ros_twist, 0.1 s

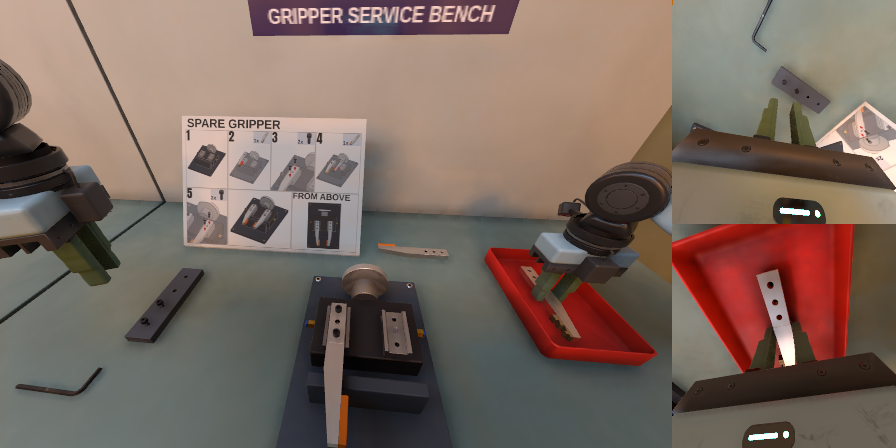R 508 -390 19, -1 0 -100, -10 -100 1, 24. L 447 311 145, 0 0 -100, 96 28 0, 19. Base. Head 0 35. Camera 225 0 373, 82 0 -57, 0 -100 0

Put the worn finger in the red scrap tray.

right_twist: {linear: {x: 0.000, y: 0.000, z: 0.000}, angular: {x: 0.00, y: 0.00, z: 0.00}}
right_gripper: {position: 0.040}
left_twist: {linear: {x: 0.000, y: 0.000, z: 0.000}, angular: {x: 0.00, y: 0.00, z: 0.00}}
left_gripper: {position: 0.019}
cmd_vel: {linear: {x: 0.000, y: 0.000}, angular: {z: 0.00}}
head: {pan: 0.00, tilt: 0.00}
